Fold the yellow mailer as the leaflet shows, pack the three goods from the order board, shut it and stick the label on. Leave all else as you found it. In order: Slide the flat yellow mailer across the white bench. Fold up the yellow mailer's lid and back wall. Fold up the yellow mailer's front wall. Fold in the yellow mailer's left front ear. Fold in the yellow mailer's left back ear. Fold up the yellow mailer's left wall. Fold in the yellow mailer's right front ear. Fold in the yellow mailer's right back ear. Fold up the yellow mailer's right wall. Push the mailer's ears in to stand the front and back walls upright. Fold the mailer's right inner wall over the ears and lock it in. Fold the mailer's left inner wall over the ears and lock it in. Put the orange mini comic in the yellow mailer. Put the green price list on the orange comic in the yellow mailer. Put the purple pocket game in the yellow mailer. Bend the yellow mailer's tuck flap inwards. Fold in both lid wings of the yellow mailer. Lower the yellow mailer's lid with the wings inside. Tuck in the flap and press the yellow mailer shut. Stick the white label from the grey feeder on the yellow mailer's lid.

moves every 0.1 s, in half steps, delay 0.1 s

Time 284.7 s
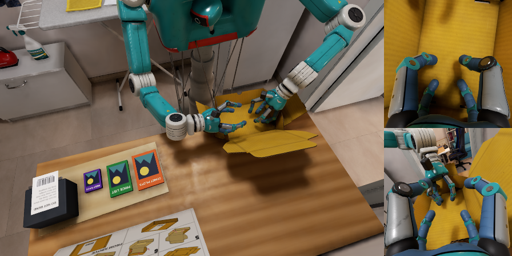C561 R538651342596513526500590456071t500458623i542500623m500542623r458500623e447658386 L564671356451585480419463545051t500532623i532500623m500467623r468500623e637616421

R497512528
R498512524m500503500
R498514520 L503516509t500507500i507500500m500482501r464500499
R499514515 L503484514t500511500i511500500m500476500r458500497
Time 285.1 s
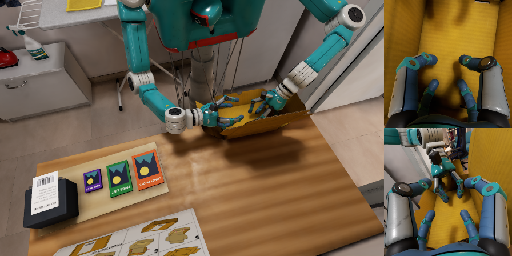C561 R537652348596513526500590455070t500458623i542500623m500541623r458500623e445661391 L564671356451585480419463545051t500532623i532500623m500467623r468500623e637616421

R500512513m500504500 L504450518497502511500m500474499r457500495
Rm500506500 L507426521484508539500t500505500m500482498r466500493
R499508504504500501500 L513418527470514563500m500491498r504500499
Rm500508499 L517422539465516573500m500506500r524500503
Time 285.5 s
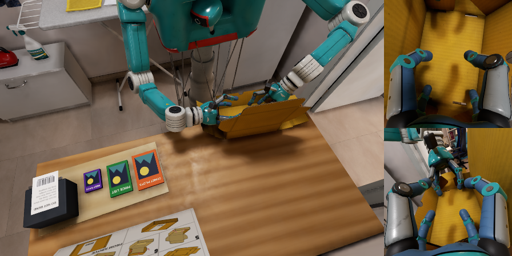C561 R537653350596513526500589455068t500458623i542500623m500539623r458500623e444662393 L564663359441578479425456549085t500542623i541500623m500444623r429500621e642615426

Rm500508499 L518434549465518573500m500513500r527500503
Rm500509499 L520450561465518573500m500514500r519500501e482604609
L522464558470514563500
Rm500510499 L515480533482506535500m500505500
